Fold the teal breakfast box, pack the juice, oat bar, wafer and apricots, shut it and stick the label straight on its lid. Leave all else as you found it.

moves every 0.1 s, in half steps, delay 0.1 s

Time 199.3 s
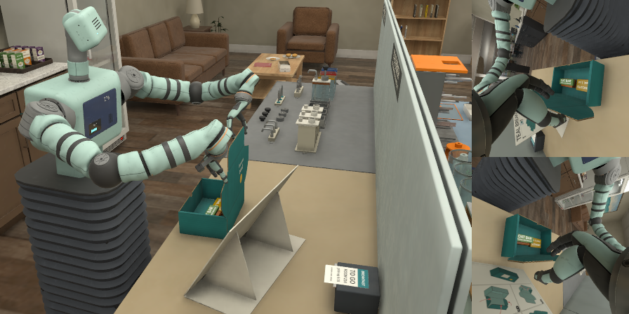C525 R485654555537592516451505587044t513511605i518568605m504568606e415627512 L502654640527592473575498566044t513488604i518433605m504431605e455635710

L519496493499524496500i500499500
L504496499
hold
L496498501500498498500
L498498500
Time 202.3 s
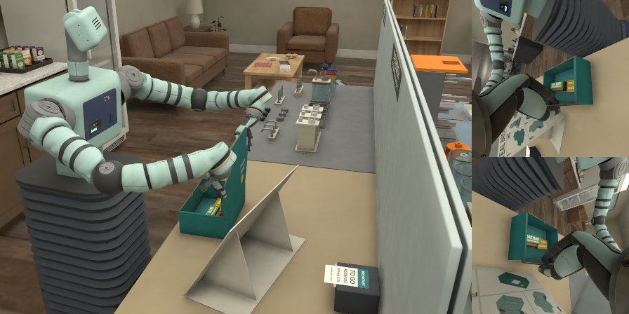C525 R486669555532593518451500587009t513526604i518542604m504554605e415634515 L506669639520593469584500554004t512470603i517460603m504448606e459640700

R474498510504516503500i500494497m500493497 L474498500495484503500
R458498520510528504500t502513496i500493497m500493497 L454498499493472507500m500509496
R456498523512530504500t503515495i500493497m500493497 L450498496493470507500i497505498
R464498523512526504500t504512496i499497499m500496499 L457500493493472507500t504487496i497503499m500507498
R472502524512526504500t504514495i499496498m500497499 L463502488491474509500t504485495i497505498
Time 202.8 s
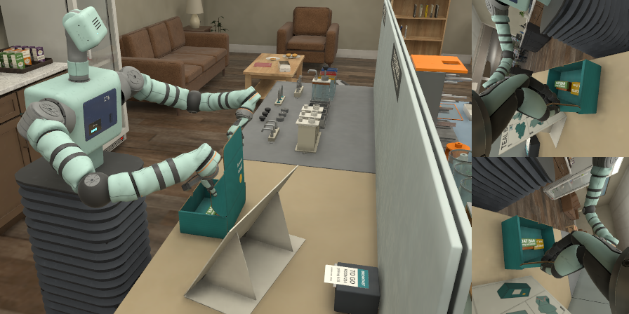C525 R478669559533593517469494595002t511529604i518538603m504549604e407639509 L498669639522593469572506570001t512470603i518461603m503452604e452644708

R475504529512528504500t504515494i499495497 L466502483491474509500t504484494i499508496e470532513
R479504533512530504500t503517494i499491496m500496499 L467504479491472509500t504483493i499510495
R482506538512530504500 L467506477491470509500t504483494i500511495
R486506536514530504500 L470506473491470509500
R490506535512528502500i497489494 L476506472491472509500
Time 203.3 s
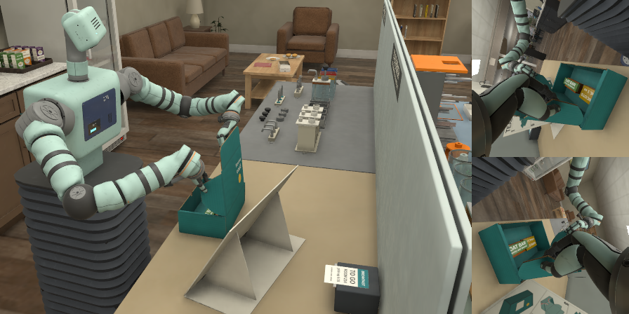C525 R473670567535592517494484599000t513531603i519540604m504546604e398646505 L490670635523592468552516584000t513469603i519460604m503455603e443652714

R495506534510524502500 L482506473493476509500i498513493
R499506530510520502500 L484506473493480505500
R494512525505512493500 L481512479493488495500
R486518522499506484500 L476518486494496485500
R479520515495502477500t501514495 L474520496494500477500t502485494i499516492
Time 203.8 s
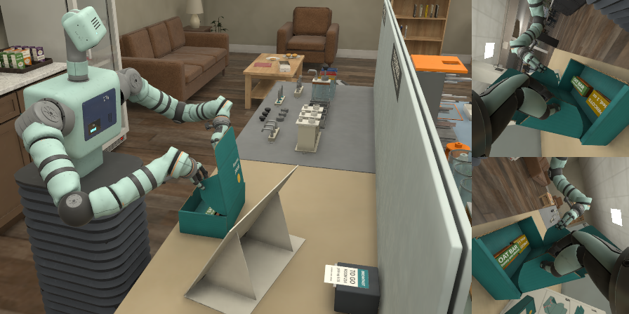C525 R471673576541590517514476596000t514532603i519542605m504545603e394652506 L484672628528590466533524591000t514468603i517458605m503457603e437659715

R476524508494500473500 L475524502494500473500t501486495i499515493m500501500
R475528506492498470500 L473528504494500471500e432548495
R475532506491498468500 L473532504493502467500e422552492
R475536506489500464500 L473536504491502464500e415550489
R475540506491500464500 L475538504491500464500e411546484
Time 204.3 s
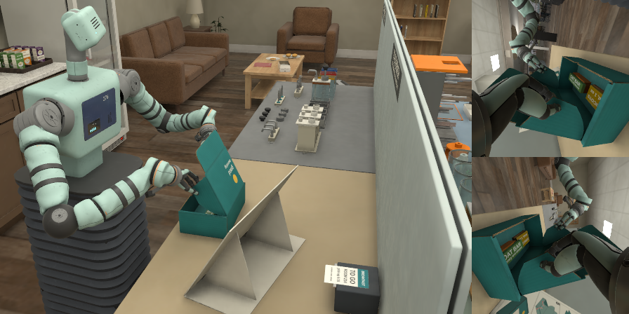C525 R465679578564576511508479597000t514531603i519542605m504544603e382662507 L477679629552576460539521590000t514469604i518458605m503457603e420670715

R479536507493498469500 L479534503493500469500e418538481
R483534503492498472500 L482534501496500473500
R485536504493500479500 L484536501497502479500
R485538504496500485500 L485538504498502486500
R488536500 L487534504
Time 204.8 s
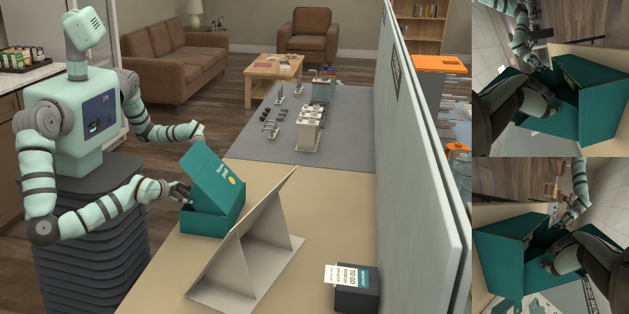C525 R460688579581558507504484599000t514531603i519542605m504544603e367672512 L473688630569558456543516589000t514469604i518458605m503458603e400679712

R490526496 L491524507
R495498491 L498496510500502500500
R500476488 L504474511
R502478490i497485493m500499499 L505476507
Li498515492m500502498
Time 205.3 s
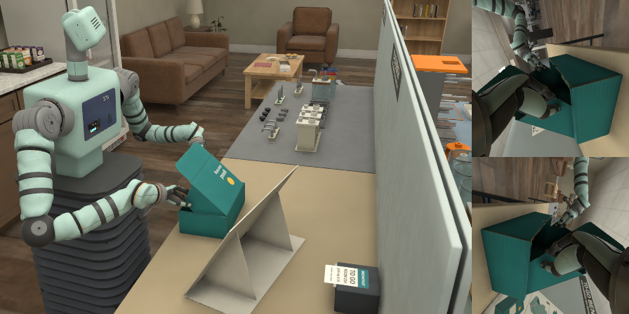C525 R459689577582557507503484599000t513532603i519542605m504545603e364672511 L473689632570557456544515589000t514469604i519459605m503456603e396679713

Lt500491497i498511494m500501499
Lt500492497
Rt501510496i498488494 Lt501494498i500508496
Rt501503499i499496498m500499500 L502498498t501498499i501504499m500501500
R500498498498502500500t500499500i499501500m500501500 L505494497500502500500t501501500i501499500m500499500
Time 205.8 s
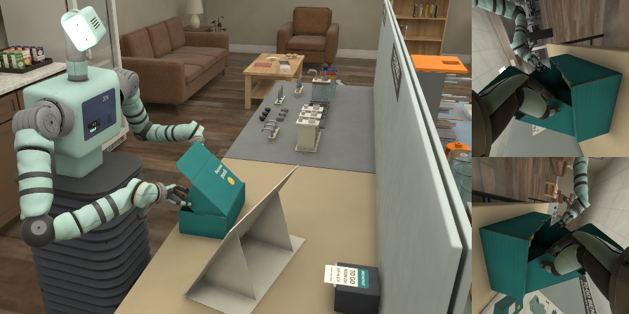C525 R459689577582557507503484599000t514532603i521542605m504545603e364671510 L473689632569557456544515589000t513469604i516458605m503456603e397678713

R486486502t499499500i497502500m500502500 L490482500t501501500i500498500m500498500
R469470505t499500500i499500500m500501500 L471470506t500499500i500499500m500499500e482494511
R458460510t501500500i499500500m500501500 L460462510t500500499i500499500m500499500e475492514
R455458503t501497500i500504500m500504501 L459462516t500503500i500496500m500496500
R455468467t501489500i500515500m500511501e456476469 L473468542t500511500i500486500m500489501
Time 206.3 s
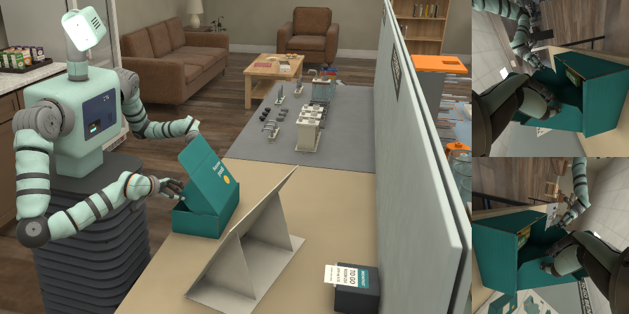C525 R453682578582557505504485599003t513529604i518544605m504546603e361672511 L468682634569557455544515588003t513471604i517456605m503455603e395677716

R458476431t500496500i500508499m500504501 L493474570t500504500i501492500m500495501
R468474418501502508500t499493501i499505498m500503500 L511480585504500503500t500507501i501494499m500496500
R480470422501502518500t499496501i498491497m500490497 L527484587509498507500i500508498m501510497
R501500506500500498500t499486501i498489498m500489496e501506504 L497498493498500500500t500505500i498517497m502525496e499504496
Rt500488500i499493498e503544535 Li500502499m501529497e491530470
